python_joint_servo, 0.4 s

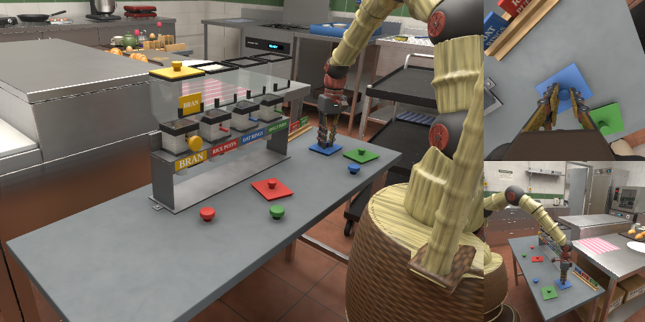R joints 33 25 33 80 1 43 -7, 550 -335 33, -1 1 -100, -45 -89 -1, 24. Torso joints 110. Base. Camera -149 815 566, 64 -64 -43, -70 -72 3
arm.servo_j([0.577, 0.434, 0.573, 1.388, 0.011, 0.753, -0.121])
arm.gripper.move(0.024)
torso.move(0.110)
base.move(0.000, 0.000, 0.000)

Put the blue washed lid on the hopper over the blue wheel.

arm.servo_j([0.556, 0.344, 0.543, 1.429, 0.011, 0.829, -0.100])
arm.gripper.move(0.019)
